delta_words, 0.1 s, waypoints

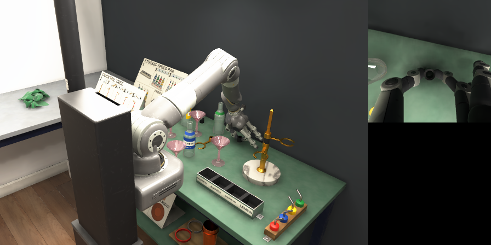R 321 849 1454, 28 94 22, 77 -9 -63, 19, tips 0 -23 175, 30 109 169, 0 20 177, -30 110 169. Base. Camera 879, 1 47 88, 100 -3 0

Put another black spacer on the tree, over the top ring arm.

R left 6 up 53 near 20 tipaway 0 close 14t500510497i500494503m500484495r500491505 B500500500
